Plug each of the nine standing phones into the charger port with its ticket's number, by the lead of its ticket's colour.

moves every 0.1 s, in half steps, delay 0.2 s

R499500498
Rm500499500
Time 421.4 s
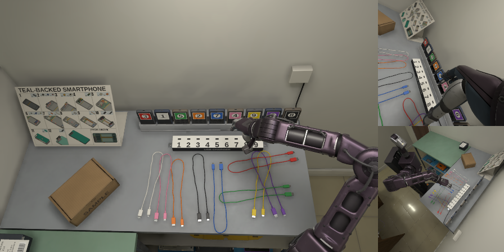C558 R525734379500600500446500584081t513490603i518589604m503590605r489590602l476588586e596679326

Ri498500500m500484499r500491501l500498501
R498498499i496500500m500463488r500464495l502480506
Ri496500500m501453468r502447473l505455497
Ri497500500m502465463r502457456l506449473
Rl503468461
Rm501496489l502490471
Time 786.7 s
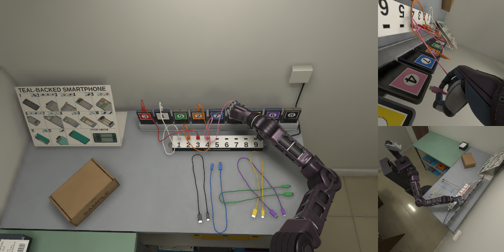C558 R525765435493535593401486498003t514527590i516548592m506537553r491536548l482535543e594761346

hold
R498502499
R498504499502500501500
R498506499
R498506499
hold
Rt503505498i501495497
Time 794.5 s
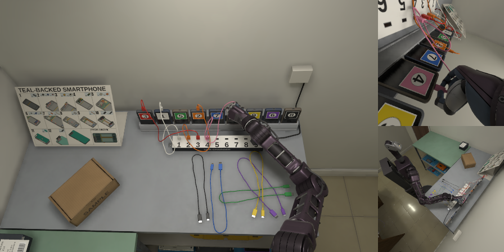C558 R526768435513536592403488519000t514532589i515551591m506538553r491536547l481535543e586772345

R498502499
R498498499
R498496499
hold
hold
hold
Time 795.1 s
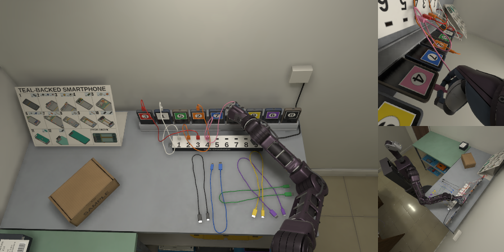C558 R526768436514536592402490519000t514532589i515551591m506538553r491536547l481535543e586772345

hold
R497500497t504515491i504482490
Rt499500500i500499500
R496502499t500498500i500502500
Rt500497500i499504500
Rt501492500i499507500m500499502r500500501l500500501
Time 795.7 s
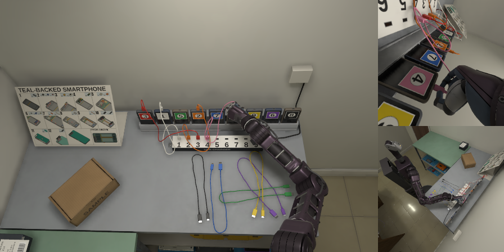C558 R526768435514536592402490519002t514530590i515551591m506538553r491536547l481535543e586772345

Rt500491500i499508500m500500505r500497503l501498504
R499498498t500494500i500503500m500500505r500498505l500499503
Rm500500505r500499503l501498504
Rm499499504r500500502l500500503
Rm499499504r500500502l500500501
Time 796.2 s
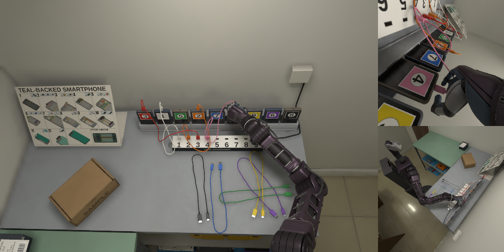C558 R526768436514536592402490519015t514521590i514559591m506538557r492534551l481534546e586772345

Rm500499503l500500501
Rr500500502l501500501
R499498498r500500502
Rl500500501
Rr500500502
Rr500500501
hold
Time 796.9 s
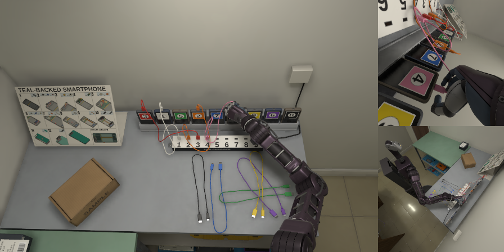C558 R526768436514536592402490519013t514521590i515558591m505536562r492534555l482533549e586772345

R497496490l501499501
R497492476
R494486454
R493482429
R492482413
R494488406
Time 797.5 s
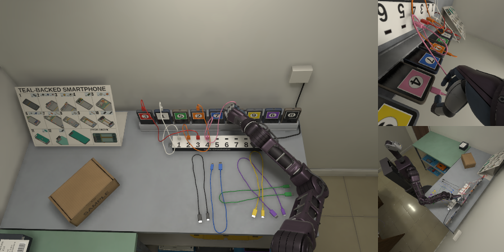C558 R525767430514536592402490519013t514521590i515558591m505536562r492534555l482533550e587773344

R495484409
R497470415
R498446438
R498426465
R496422489
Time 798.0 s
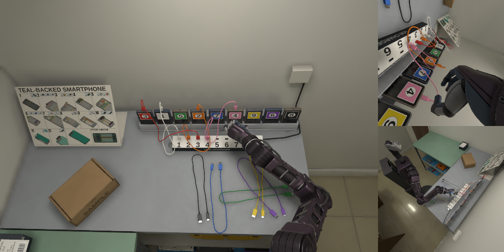C558 R524761409514536592402490519013t514521590i515558591m505536562r492534555l482533550e590779337

R497436497
R498458499
hold
hold
hold
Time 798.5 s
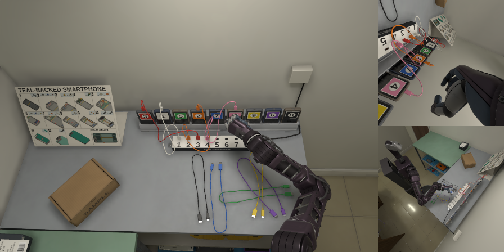C558 R524747406514536592402490519013t514521590i515558591m505536562r492534555l482533550e589772343

hold
R498498499
R496494499501500502500
R492488500502500506500
R489480504503498510500e483510505
R487472504506496513500e475514506
R485466505507496515500e471516507
R482458503508494519500e467514508
